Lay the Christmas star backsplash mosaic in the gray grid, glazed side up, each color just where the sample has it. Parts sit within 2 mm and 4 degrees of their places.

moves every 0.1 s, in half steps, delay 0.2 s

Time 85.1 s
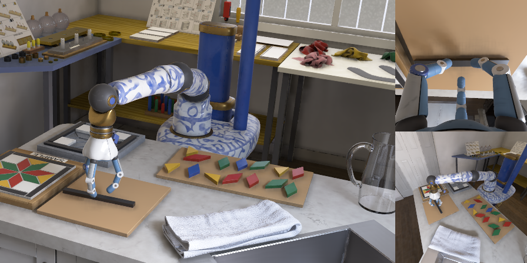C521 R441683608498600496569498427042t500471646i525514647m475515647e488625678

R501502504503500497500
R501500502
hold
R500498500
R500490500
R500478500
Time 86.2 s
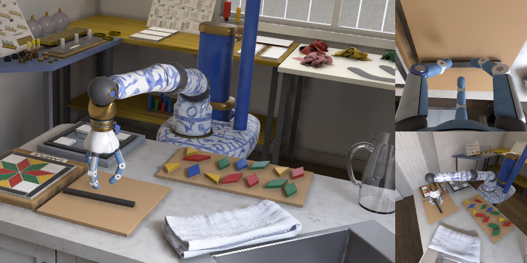C521 R442676609499600499569500427041t500472647i525514647m476514647e482625679

R499526498
R500514500
hold
hold
hold
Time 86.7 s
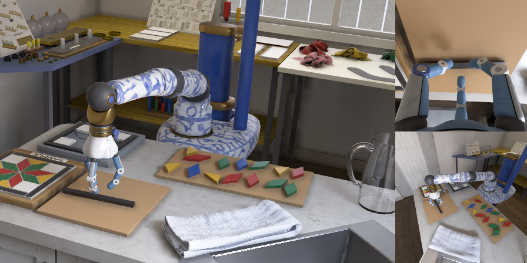C521 R441681608499600500569500427038t500473647i523513647m477514647e482628678

R500508500
R500516500
R500518500500498500500
R499518498
R499518498
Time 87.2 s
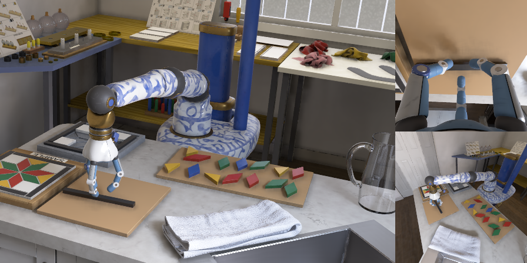C521 R441684608499600499569500428038t500473647i523513647m477514647e483628678

R500516500
R500510500
hold
hold
Rt500503500i497499500m503498500
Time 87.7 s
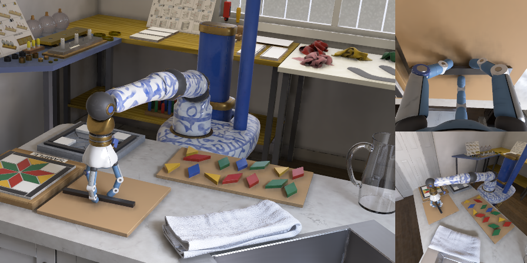C521 R441688608499600499569500428038t500473647i523513647m477514647e484629678

Rt500508500i492496500m505497500
Rt500505500i495497500
Rt500505500i495497500m505497500
Rt500505500i496497500m505497500
Rt500502499i497498499m503498499
Rt500504498i494497497m506496497
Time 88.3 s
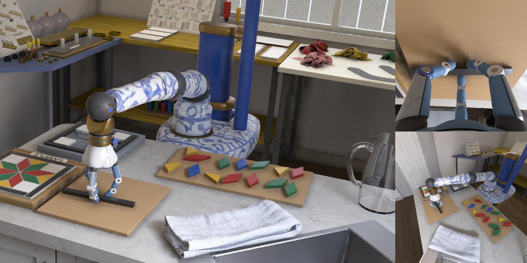C521 R441688608499600499569500428025t500480647i517510647m482511647e484629678

Rm506496496
Rt500506498i493497497m508495496
hold
Rm507496497
Ri494498498
